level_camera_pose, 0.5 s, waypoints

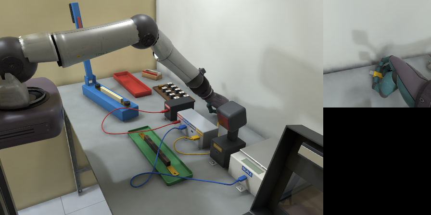R 252 573 1053, 6 95 30, 98 0 -19, 2, tips 18 35 106, 21 60 108, 6 45 65, -10 42 58, -21 41 53. Base. Camera 583, 0 46 89, 100 0 0
R563643513506595530598500481002t500500500i500500500m500500500r500500500l500500500 B500500500

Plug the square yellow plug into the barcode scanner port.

R561629512506595530598500481000t502520488i501481488r500500499
